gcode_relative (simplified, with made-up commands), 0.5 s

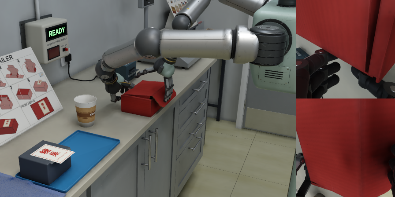R 559 -45 1002, 41 1 -91, -91 -2 -41, 126, tips 0 -93 134, 23 74 147, 0 74 147, -23 74 147. L 706 -8 960, 10 -70 -71, 4 72 -70, 16, tips 0 18 144, 23 -16 146, 0 -16 147, -23 -16 146. Base. Camera -88 1413 1598, 39 -84 -37, -90 -43 2

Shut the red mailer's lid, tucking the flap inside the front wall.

T1 G91 G1 X-10.5 Y-0.5 Z-21.0 A-0.1 B2.3 C0.0 S126.1
T2 G91 G1 X0.0 Y0.0 Z0.0 A0.0 B0.0 C0.0 S15.4
